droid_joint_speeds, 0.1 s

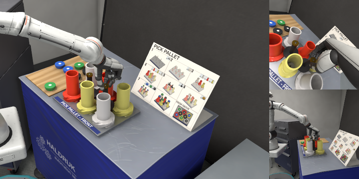R joints 6 3 115 26 45 -76, 594 50 166, -1 0 -100, 83 56 0, 21, tips 21 45 176, 34 87 178, 8 88 177, -14 58 84, -30 58 76. Torso joints 462. Base. Camera 166 -1123 1053, 36 72 -59, 91 -41 6

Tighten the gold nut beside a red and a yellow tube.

[-0.21, -0.22, 0.22, -0.46, -0.60, 1.41, 0.95, 0.000, 0.000, 0.000, 0.000, 0.000, 0.000, 0.000, 0.000, 0.000, -0.009, 0.007, -0.025, -0.005, 0.009, -0.019, 0.000, 0.000, 0.000, 0.00]
